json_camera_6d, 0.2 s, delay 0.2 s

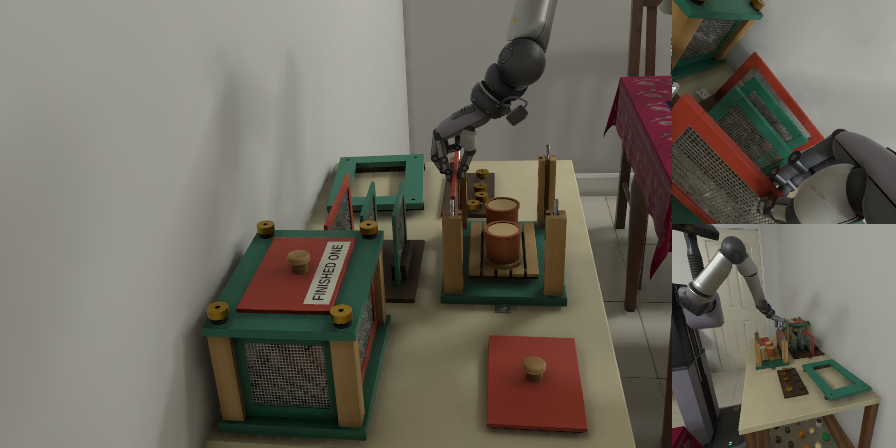R 189 -83 1252, 6 89 45, -98 -5 21, 2, tips 12 30 105, 20 44 106, 6 45 105, -8 35 48. Base. Camera 661, -9 -89 -44
{"arm": {"position": [0.189, -0.083, 1.252], "rotation": [-0.211, 0.455, -0.865, -0.976, -0.046, 0.213], "gripper": 0.002, "thumb": [0.012, 0.030, 0.105], "index": [0.020, 0.044, 0.106], "middle": [0.006, 0.045, 0.105], "ring": [-0.008, 0.035, 0.048]}, "base": [0.000, 0.000, 0.000]}

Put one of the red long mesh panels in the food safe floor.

{"arm": {"position": [0.192, -0.058, 1.264], "rotation": [-0.210, 0.450, -0.868, -0.976, -0.047, 0.212], "gripper": 0.000, "thumb": [0.014, 0.039, 0.102], "index": [0.019, 0.039, 0.104], "middle": [0.005, 0.041, 0.103], "ring": [-0.008, 0.035, 0.048]}, "base": [0.000, 0.000, 0.000]}
